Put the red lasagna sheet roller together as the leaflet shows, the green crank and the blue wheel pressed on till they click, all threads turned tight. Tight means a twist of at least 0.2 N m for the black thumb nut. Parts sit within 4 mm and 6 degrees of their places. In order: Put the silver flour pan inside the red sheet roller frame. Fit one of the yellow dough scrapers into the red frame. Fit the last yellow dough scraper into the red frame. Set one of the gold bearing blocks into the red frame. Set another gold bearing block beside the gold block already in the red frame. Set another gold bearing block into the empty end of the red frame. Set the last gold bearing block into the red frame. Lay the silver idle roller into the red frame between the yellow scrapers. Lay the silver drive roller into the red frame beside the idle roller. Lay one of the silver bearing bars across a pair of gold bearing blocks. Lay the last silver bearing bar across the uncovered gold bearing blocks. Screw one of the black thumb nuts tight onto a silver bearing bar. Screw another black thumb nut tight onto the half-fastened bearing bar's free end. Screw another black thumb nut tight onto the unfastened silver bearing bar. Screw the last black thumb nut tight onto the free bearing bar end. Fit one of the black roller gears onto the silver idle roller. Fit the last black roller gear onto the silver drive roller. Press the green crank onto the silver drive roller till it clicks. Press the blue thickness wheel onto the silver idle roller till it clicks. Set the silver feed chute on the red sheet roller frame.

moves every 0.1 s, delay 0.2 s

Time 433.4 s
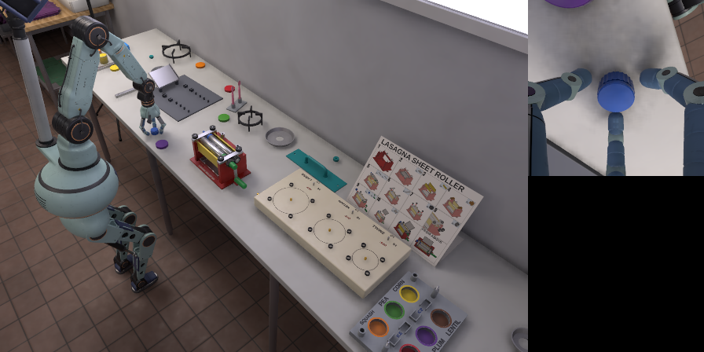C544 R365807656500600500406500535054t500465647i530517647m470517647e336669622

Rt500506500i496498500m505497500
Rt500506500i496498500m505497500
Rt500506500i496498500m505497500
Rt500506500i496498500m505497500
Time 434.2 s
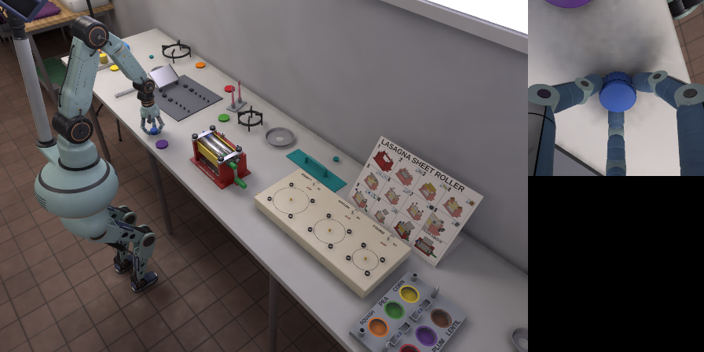C544 R365807656500600500406500535034t500477648i523513647m479513648e336669622

Rt500513495i486493494m515491493
Ri487493494
hold
hold
R500485500i487493494
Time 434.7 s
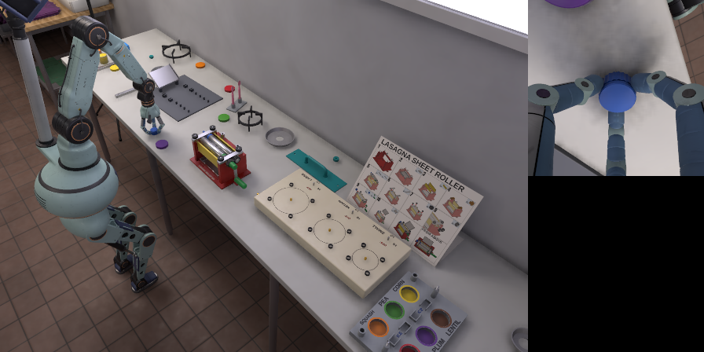C544 R365807656500600500406500535032t500477647i522513646m480512646e336669622

R501468500498499498500
R503457500490497492500
R508454499482496486500t500513495i485492493m515490493
R520456496478496483500t500514494i483491492m517489491
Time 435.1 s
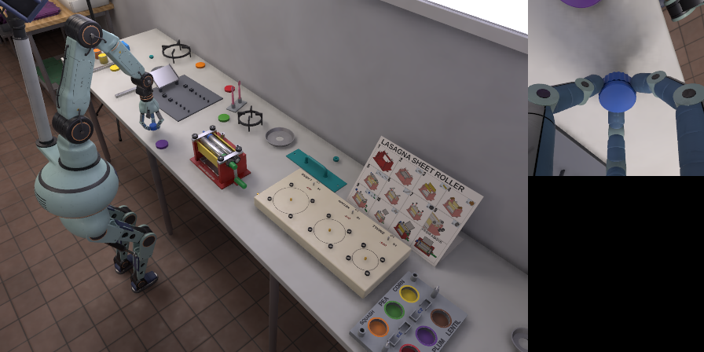C544 R365798655503600497406504534032t500477647i522512646m480512646e332666618

R530461492477496482500t500516493i481490491m519488490
R538469489476496482500
R543477487475495482500
R546485486475495483500
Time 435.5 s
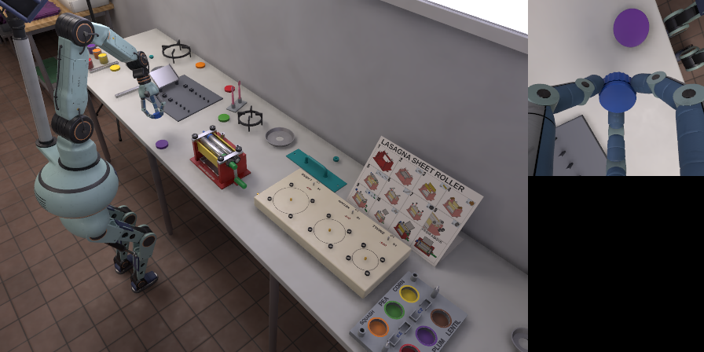C544 R375779651528590466409536522031t500478646i521513646m480512646e326664616

R547490485475496483500
R549495483475497483500
R550500483475497483500
R549508483474497483500
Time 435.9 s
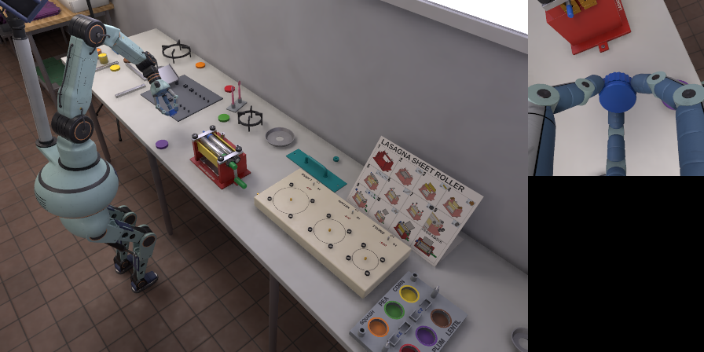C544 R396772644549563440420560499031t500478646i521513646m480512646e332670627

R544518484474497484500
R534529485475498485500
R523535484478498486500
R518526481484498490500
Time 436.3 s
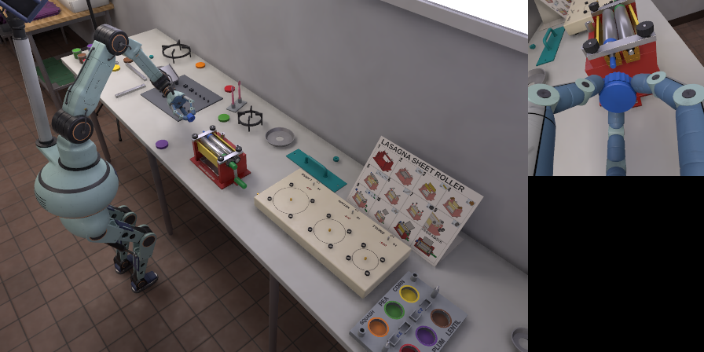C544 R416775636561524424436571471031t500478646i521513646m480512646e347686641

R516512480491499495500
R510503487496500498500
R503501496
hold
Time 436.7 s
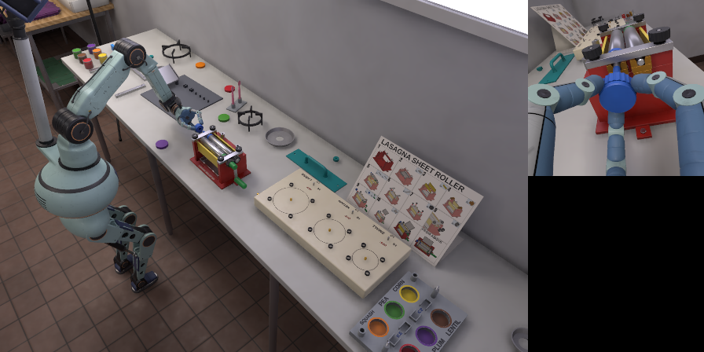C544 R424783628563500422445571456031t500478646i521513646m480512646e359704649

hold
R503500496t500518492i479487488m522485487
R506499493500501499500t500522488i473484483m527482482
R506499493t500523488m528482482
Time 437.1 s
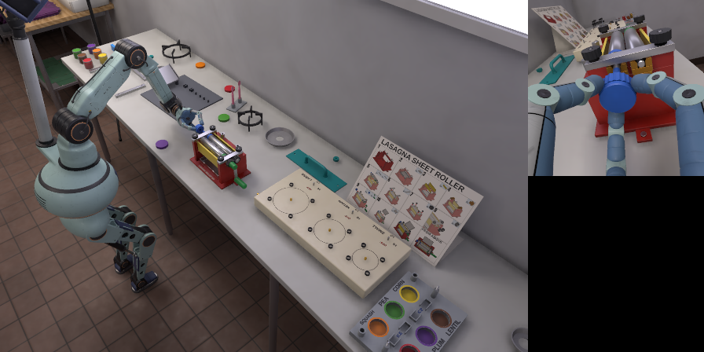C544 R424783628563500423445571455031t500478646i521513646m480512646e360704649

R505500495i473484483
R503500496
R502500497
R503500497
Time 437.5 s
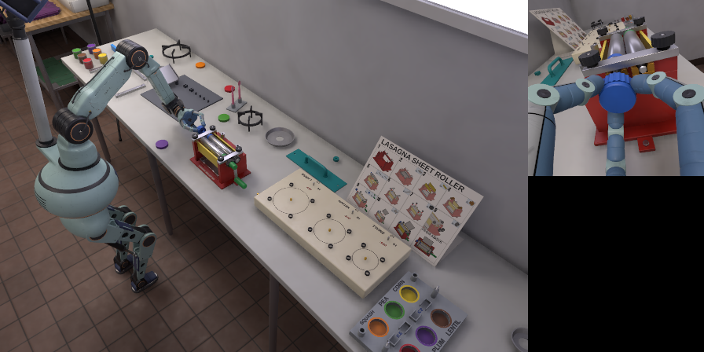C544 R426783625562499422446571456031t500478646i521513646m480512646e362705647

R504500495
R507500492
R508500490
R508500490
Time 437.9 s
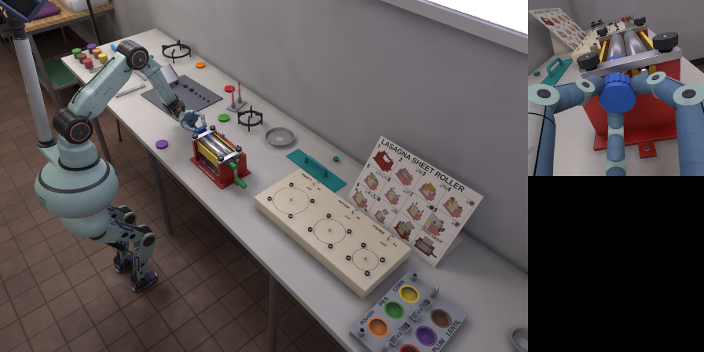C544 R428783623563499422446571456030t500478646i521513646m480512646e363704646

R506500493
R504500496t500520490i476485486m526484484
R503500496t500521490i475484485m528483483
Rt500522489i473483484m529482482
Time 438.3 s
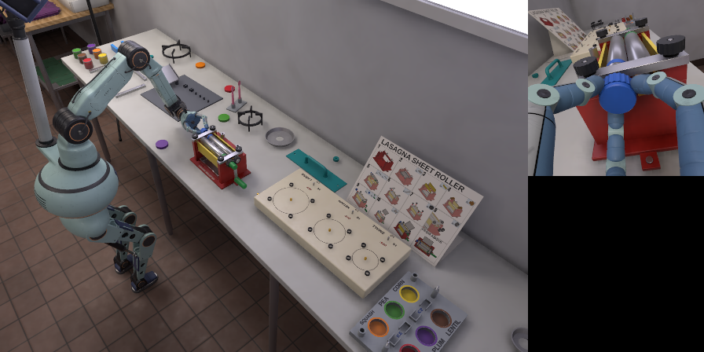C544 R430782620563499422446571455030t500479646i521513646m479512646e364704644

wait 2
R501500498
R499500501
R497500503
R496500504
R496500504
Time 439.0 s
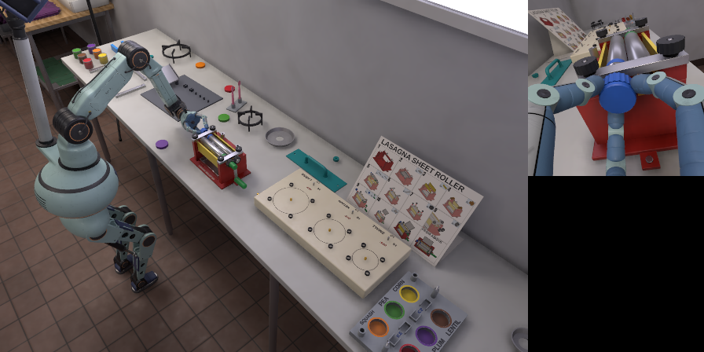C544 R430783620563499422446571456030t500479646i521513646m480512646e364704644

hold
hold
R500499500
R502499498i473483482m529483481
hold
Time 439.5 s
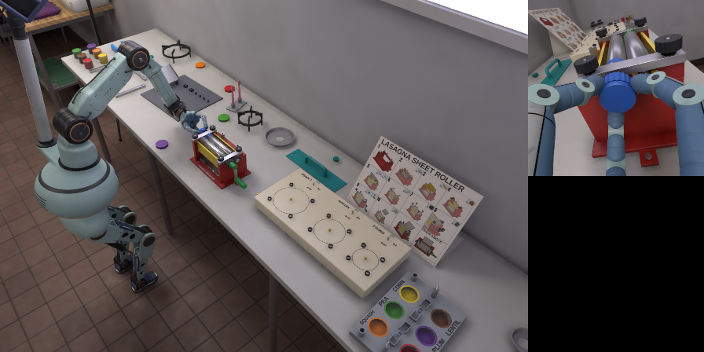C544 R429783621563499422446571456031t500478646i521513646m480512646e364704645

R501500499i473483483
hold
hold
Rt500517492i479487488m522486487
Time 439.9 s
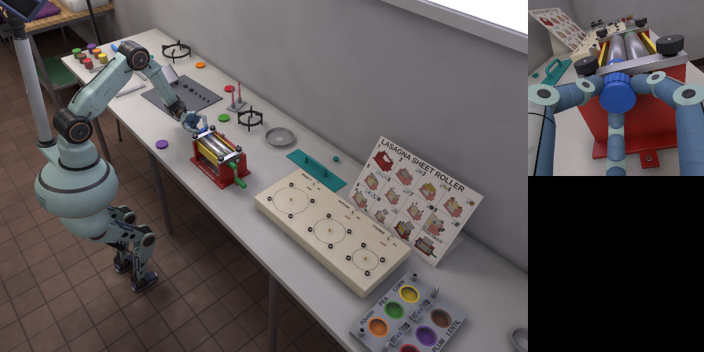C544 R430783620563499422446571456030t500478646i521512646m480512646e364704645

Rt500506498i492495497m508495497
Rt500499500i501500500m499500500
Rt500497500i503501500m498501500
Rt500495500i504502500m496502500
Rt500491500i507504500m494503500
Rt500493500i505502500
Ri502501500m497502500
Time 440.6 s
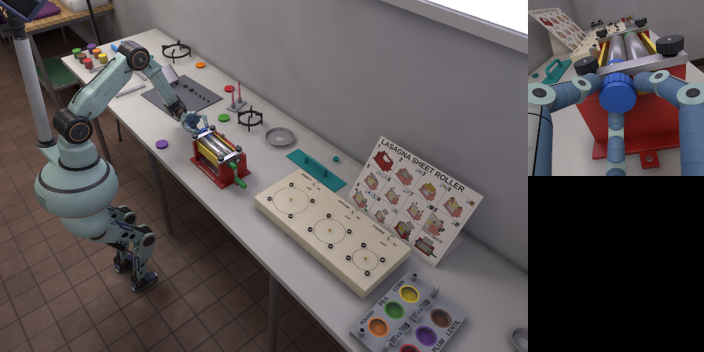C544 R430782620563499422446571456039t500474647i525514646m476514647e364704644

hold
hold
R490498511504499496500t500505500i496498500m505497500
R481493522510499491500
R483478521517498485500t500505500i496498500m505497500
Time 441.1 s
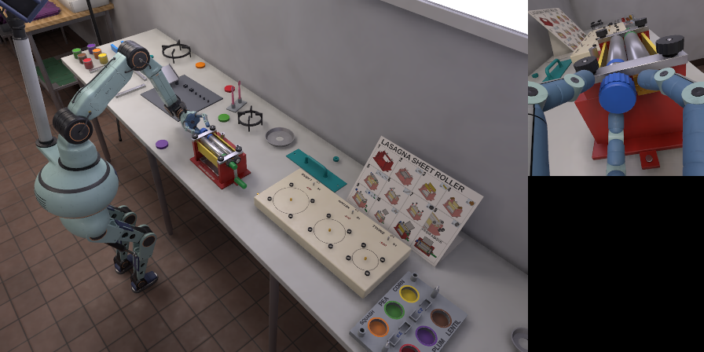C544 R430782620563499422446571456049t500468647i528516646m472516647e364704644

R490463513523497481500t500504500i496498500m504498500
R491458512526497479500t500503500i496498500
R489460516527498479500t500503499i497498499m504497498
R485467525526499480500t500509496i489493495m513492494
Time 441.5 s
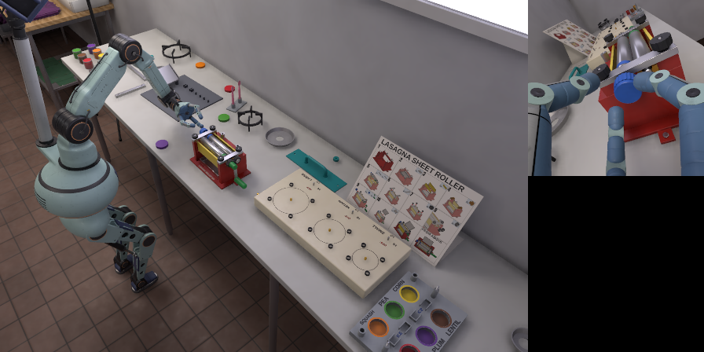C544 R424774628566503425464589473037t500474647i524514646m478513647e356695644

R481475532527500480500t500503499i497498499m504497498
R478484536527500481500t500506498i492496497m507496497
R477490537527501481500t500495502i505503503m493504503
R476496538528502481500t500495502
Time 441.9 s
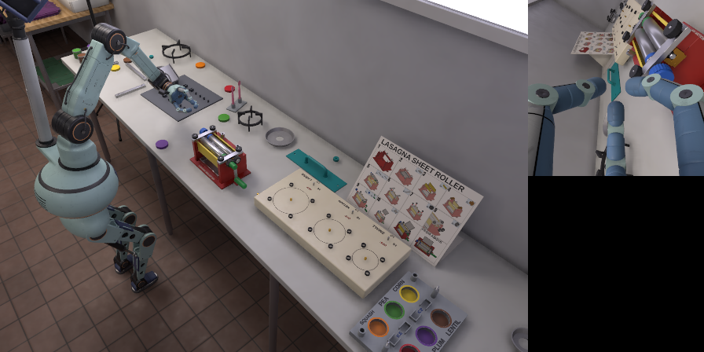C544 R417759639570511430495599512020t500481644i516509644m486508643e344683640

R476500539528502482500
R476502539528502482500
R476503538529503483500
R476503538529503484500
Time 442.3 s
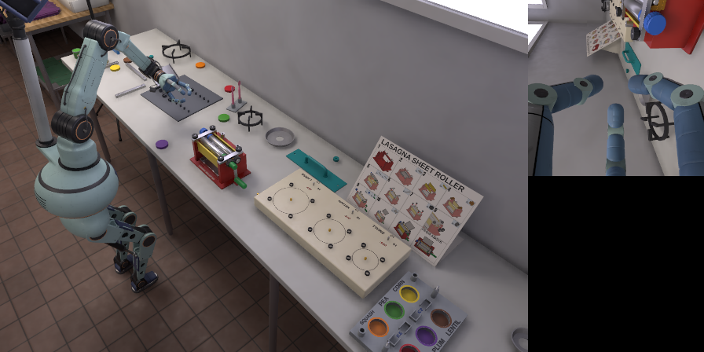C544 R407757656573519435524583550030t500477646i520512646m481511646e337682643

R476503539529504484500
R476503539530504484500
R476503538530505485500
R476503538530506486500
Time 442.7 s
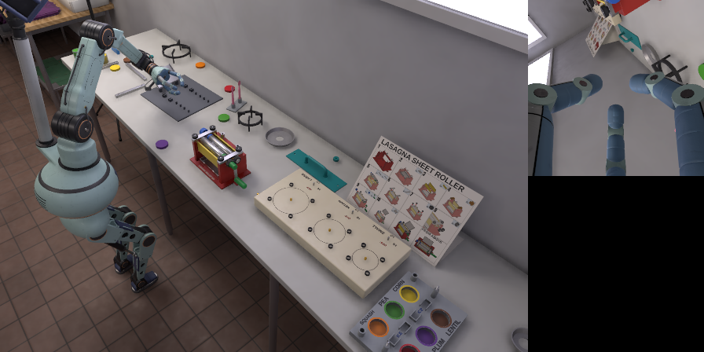C544 R397758673576526441544546577032t500476646i521512646m480511646e331684649

R477503538530506486500
R476503539531506487500
R476503538530507487500
R476503538530508488500
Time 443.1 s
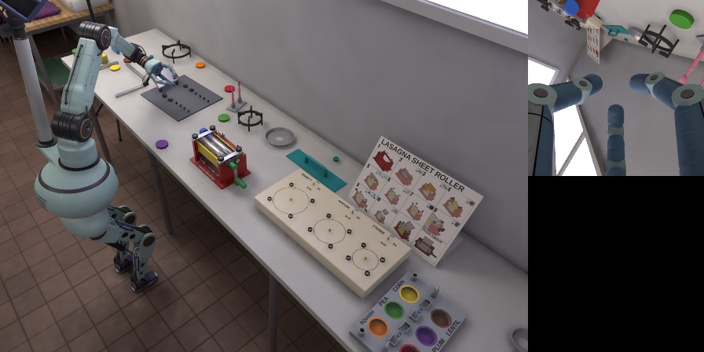C544 R386760691578533447557497582032t500476646i521512646m480511646e325688655

R476503539530508489500
R476503539531509489500
R476503538531509489500
R477503538530509490500
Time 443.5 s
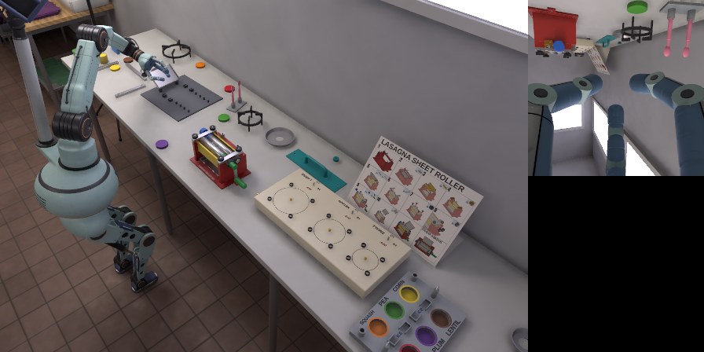C544 R376761708580540455560451563032t500476646i521512646m480511646e320694661

R476503538530510491500
R476504539531511492500
R476504538531511492500
R477503537530511493500
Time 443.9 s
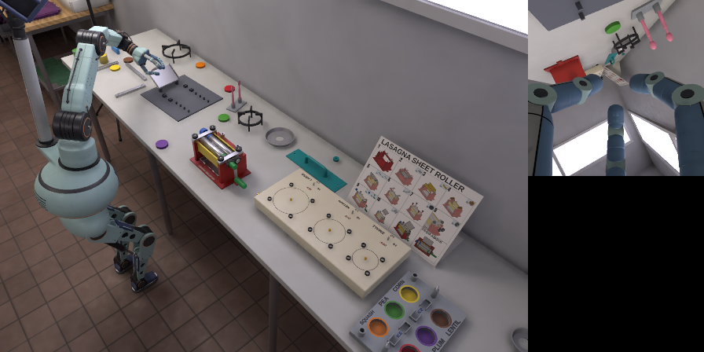C544 R365763725580546462557421523032t500476646i521512646m480511646e314703668

R478502537529511494500
R481502532525510495500
R485503524519507496500
R492501513510504497500
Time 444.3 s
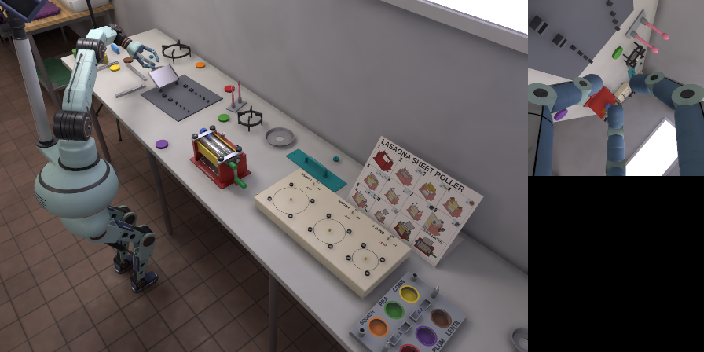C544 R355764742580552470547415476032t500476646i521512646m480511646e308716676

R498500504503501499500
hold
hold
B500501500
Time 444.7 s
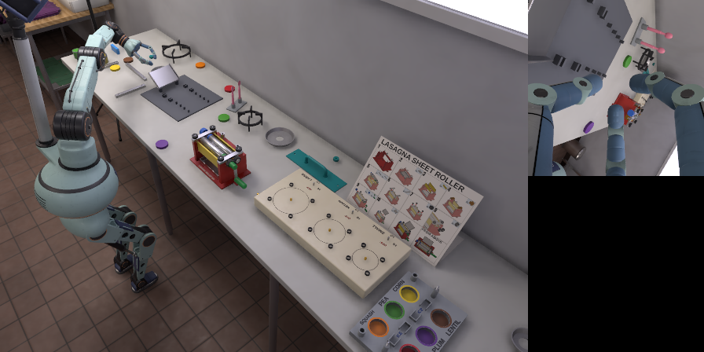C544 R351765749580554473541419458032t500476646i521512646m480511646e305726679

B501505500
B502511500
B502519500
B503525500
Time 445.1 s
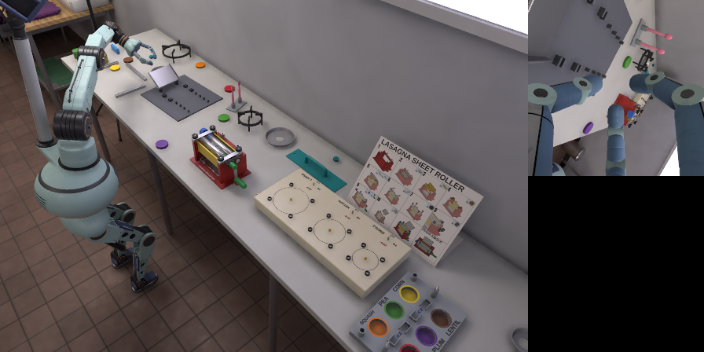C544 R351765749580554474541419458032t500476646i521512646m480511646e304725679

B504529501
B504531501
B504531500
B504527500
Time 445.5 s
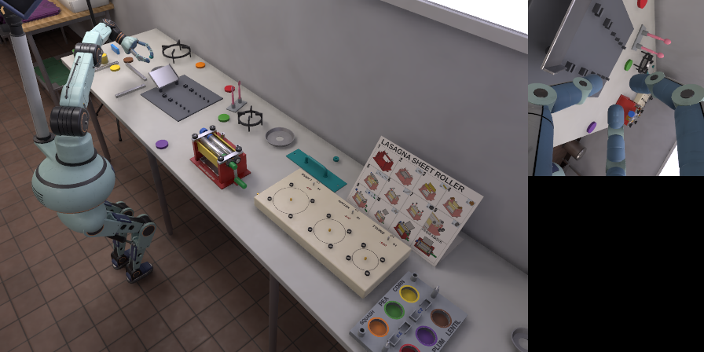C544 R345765758580554474541419458032t500476646i521512646m480511646e298725688

B503522501
B502515501
B501507500
hold
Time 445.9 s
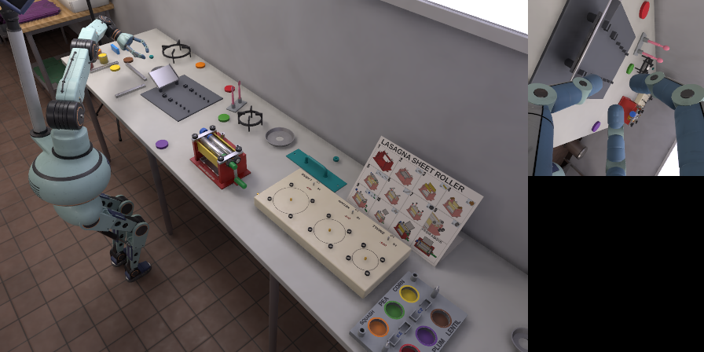C544 R337765768580554474541419458032t500476646i521512646m480511646e291725697

hold
hold
hold
hold
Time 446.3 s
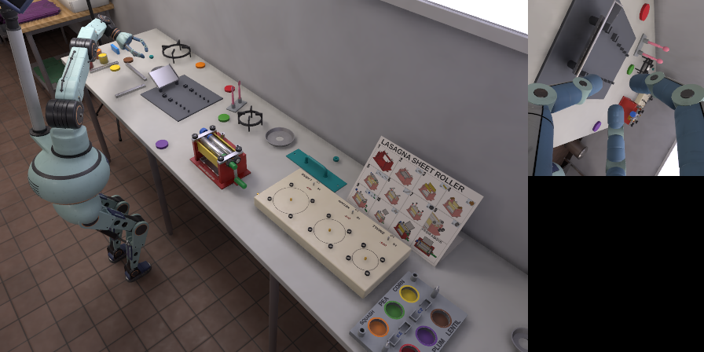C544 R336765769580554474541419458032t500476646i521512646m480511646e290725699

hold
R504511498
R509523496
R512530495
